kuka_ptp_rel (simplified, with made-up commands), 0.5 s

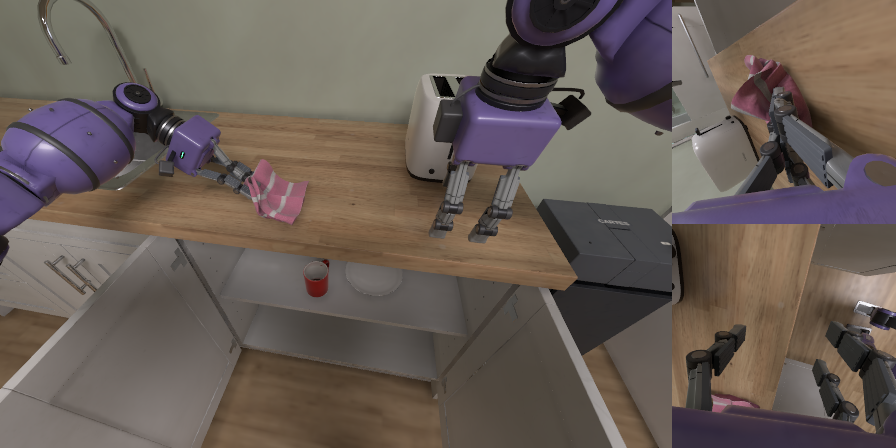R joints 115 71 -57 118 95 -100 -15, 542 -110 1038, 18 0 -98, -98 0 -18, 95. L joints 73 74 -26 70 126 -88 11, 653 277 954, 1 -79 -61, -1 61 -79, 0. Torso joints 354. Camera 206 14 1283, 72 12 -68, 17 -99 0

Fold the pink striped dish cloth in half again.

L: PTP_REL {A1 1.30, A2 1.32, A3 -2.59, A4 -3.00, A5 -1.40, A6 -1.66, A7 -2.92}
L: GRIP(20.0)
